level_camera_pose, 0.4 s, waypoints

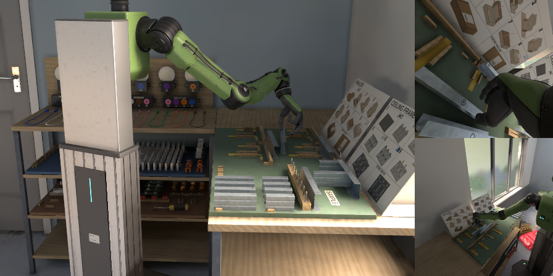R 327 485 1797, -35 87 -35, 92 25 -28, 30, tips 15 24 125, 24 70 125, 6 69 125, -10 41 66. Base. Camera 579, 0 28 96, 100 0 0
R582621699465587465592525472030t500500500i500500500m500500500r500500500 B500500500

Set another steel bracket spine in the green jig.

R582621699465587465593525472031t500499500 B500500513
